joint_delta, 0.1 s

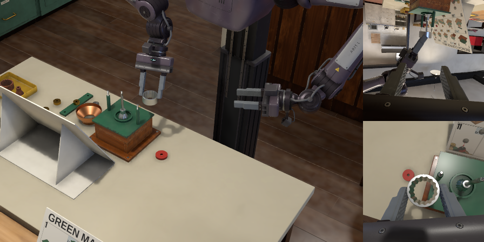R joints 91 27 -105 124 -64 -35 -26, 415 -2 196, 44 23 -87, 45 -90 -1, 49. L joints 49 107 -118 125 25 50 44, 281 243 228, 48 -87 -12, 88 48 0, 53. Torso joints 815. Base. Camera 1402 938 1200, -60 -49 -63, -65 76 3

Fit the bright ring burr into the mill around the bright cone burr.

R550535513506433539609491 L500499499499501500500500 B500500500
